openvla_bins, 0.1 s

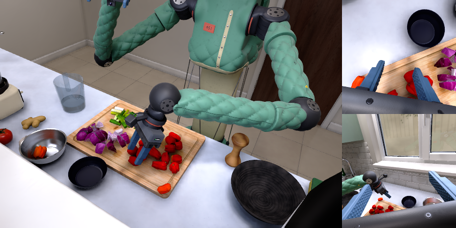R -220 -391 816, 1 68 -73, -98 -12 -13, 110. L -112 123 738, -46 80 39, -44 -59 68, 55. Camera 695, 8 -78 -63

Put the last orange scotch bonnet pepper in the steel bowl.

128 128 128 128 128 128 255 146 134 126 128 125 125 128
